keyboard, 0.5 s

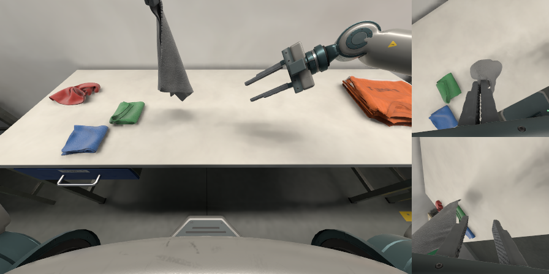R 163 286 429, -76 62 17, 34 61 -72, 49. L -136 56 479, 0 98 21, 93 8 -36, 4. Base. Head 0 52. Camera 1288, 0 79 61, 100 0 0

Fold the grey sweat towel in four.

R> a17 r8 w9 k7 e9 j5 z3 L> w13 q17 l4 x4
